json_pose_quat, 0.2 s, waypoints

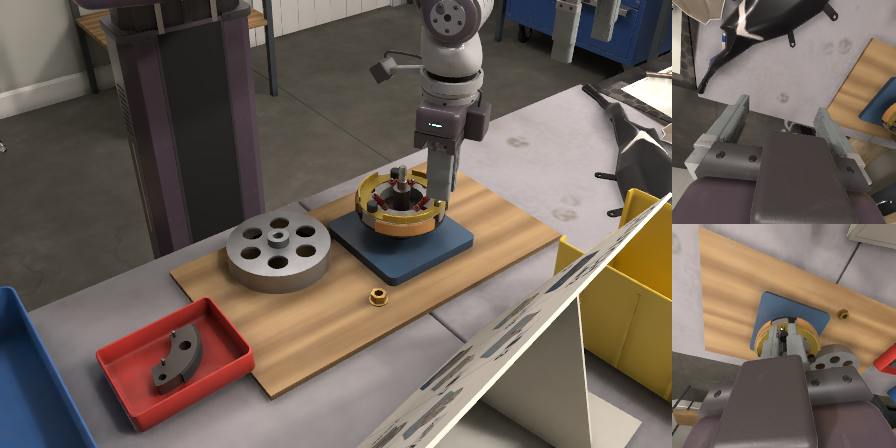R 482 82 110, 0 0 -100, 54 -84 1, 13. L 403 400 192, 1 1 -100, 18 -98 -1, 94. Base. Camera 1022 -412 596, -68 42 -60, 54 84 -2
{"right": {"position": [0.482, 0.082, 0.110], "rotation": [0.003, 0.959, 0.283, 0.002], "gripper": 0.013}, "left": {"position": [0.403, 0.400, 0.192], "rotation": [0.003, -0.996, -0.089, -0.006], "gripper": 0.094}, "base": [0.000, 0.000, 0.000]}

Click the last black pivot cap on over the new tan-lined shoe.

{"right": {"position": [0.482, 0.085, 0.106], "rotation": [-0.001, 0.959, 0.283, 0.004], "gripper": 0.000}, "left": {"position": [0.403, 0.400, 0.193]}}
